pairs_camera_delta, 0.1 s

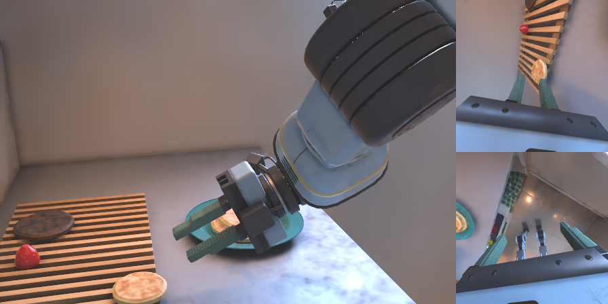R 284 -166 1064, 1 95 31, 60 -26 76, 110. L -52 121 654, -88 48 -2, 44 82 35, 29. Base. Camera 1204, -1 -95 -31

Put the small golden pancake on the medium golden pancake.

R: position x=+0 y=+0 z=+0 | L: position x=-8 y=+3 z=-6 rotation rx=+0.0 ry=-1.9 rz=-0.6 | base forward=+0 left=+0 turn_left=+0.0
